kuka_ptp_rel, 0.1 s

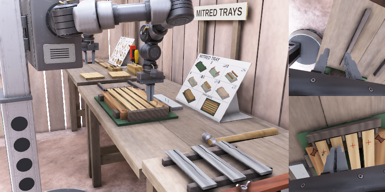R joints 99 29 -117 123 -67 -5 -82, 423 -204 97, 0 0 -100, -99 11 0, 3. L joints 124 71 -124 136 -81 6 -118, 348 429 187, 0 0 -100, 100 1 0, 35. Torso joints 711. Base. Camera -176 -1259 434, 46 85 -26, 88 -47 0

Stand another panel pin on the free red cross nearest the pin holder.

R: PTP_REL {A1 -0.75, A2 0.15, A3 0.05, A4 0.18, A5 0.62, A6 -1.49, A7 -0.05}
R: GRIP(0.0)
L: PTP_REL {A1 -0.04, A2 -0.02, A3 -0.01, A4 -0.07, A5 0.03, A6 -0.01, A7 -0.05}
